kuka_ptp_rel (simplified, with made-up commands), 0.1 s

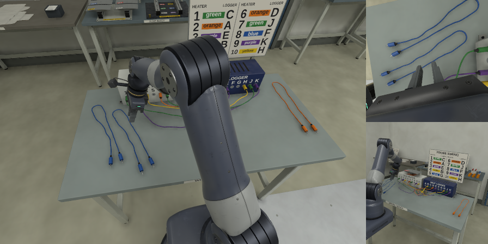R joints -22 42 71 23 64 -88, 527 289 98, -6 34 -94, 98 18 0, 25. Torso joints 447. Base. Head -9 50. Camera 17 161 648, 63 -11 -77, -15 -99 1

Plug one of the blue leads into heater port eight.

PTP_REL {A1 -0.09, A2 -0.29, A3 0.60, A4 -0.45, A5 2.04, A6 -6.77}
